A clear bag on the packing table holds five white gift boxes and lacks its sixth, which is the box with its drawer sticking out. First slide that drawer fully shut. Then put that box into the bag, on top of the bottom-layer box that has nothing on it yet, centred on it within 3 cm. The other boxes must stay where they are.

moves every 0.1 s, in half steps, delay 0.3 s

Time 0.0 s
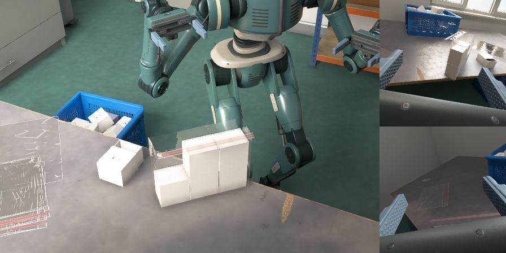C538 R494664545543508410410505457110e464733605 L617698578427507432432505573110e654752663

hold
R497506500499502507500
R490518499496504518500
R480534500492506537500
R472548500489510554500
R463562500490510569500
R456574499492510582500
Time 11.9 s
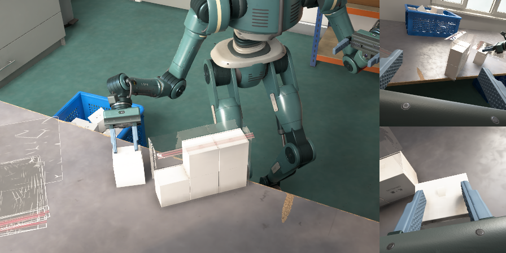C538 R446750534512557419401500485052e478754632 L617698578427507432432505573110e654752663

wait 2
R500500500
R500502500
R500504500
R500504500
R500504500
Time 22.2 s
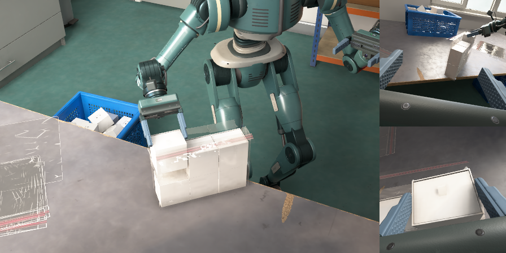C538 R480724513524557421405499470089e460737616 L617698578427507432432505573110e654751663

hold
R500500500499500499510
hold
hold
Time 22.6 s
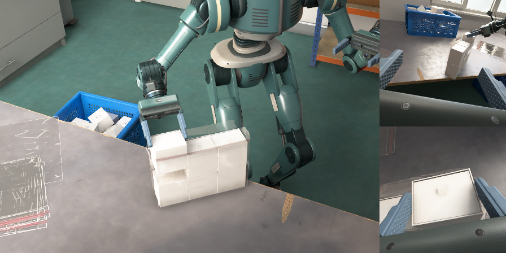C538 R480724513524557421405499470089e460737616 L617698578427507432432505573110e654752663

hold
R501496499
R500484500
R499468501500500500511
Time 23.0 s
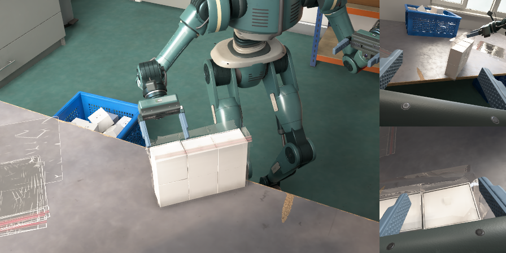C538 R480724513524557421405500470099e461737616 L617698578427507432432505573110e654752663

R497452511
R494442523
R487444541501500501500
R482452558
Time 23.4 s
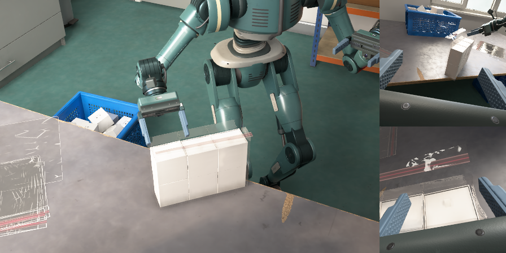C538 R480721513524557421405500470103e460736615 L617698578427507432432505573110e654752663

R479460567
R479468564
R485476550
R489484534
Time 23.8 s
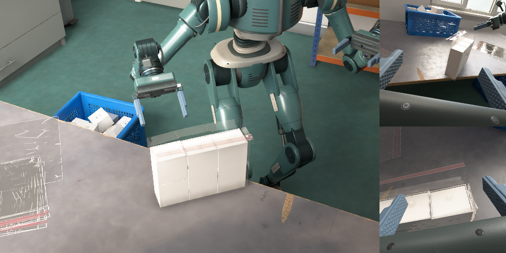C538 R477709521524557421404499470110e456732616 L617698578427507432432505573110e654752663

R494494517
hold
hold
hold
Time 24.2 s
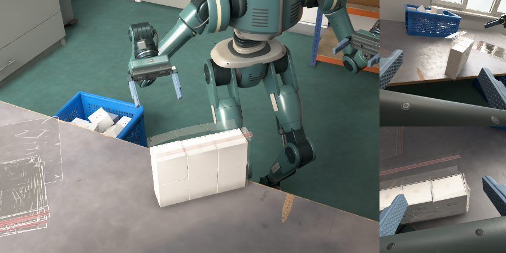C538 R474703532524557421405499470110e454732619 L617698578427507432432505573110e654752663

hold
hold
hold
hold
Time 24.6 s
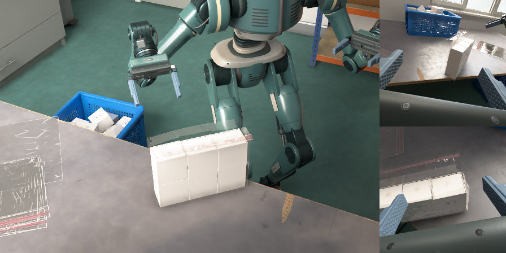C538 R474703533524557422405499470110e454732620 L617698578427507432432505573110e654752663

hold
hold
hold
hold
hold
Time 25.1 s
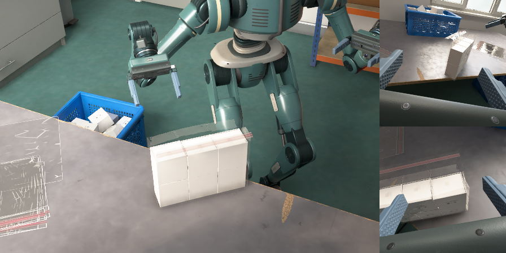C538 R474703533524557422405499470110e454732620 L617698578427507432432505573110e654752663

hold
hold
hold
hold
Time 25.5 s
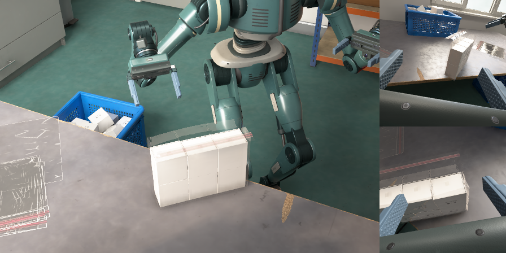C538 R474703533524557422405499470110e454732620 L617698578427507432432505573110e654752663

hold
hold
hold
hold
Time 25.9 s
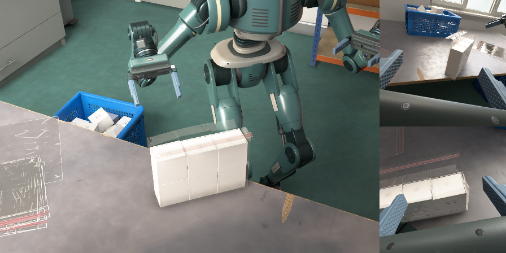C538 R474703533524557422405499470110e454732620 L617698578427507432432505573110e654752663

done
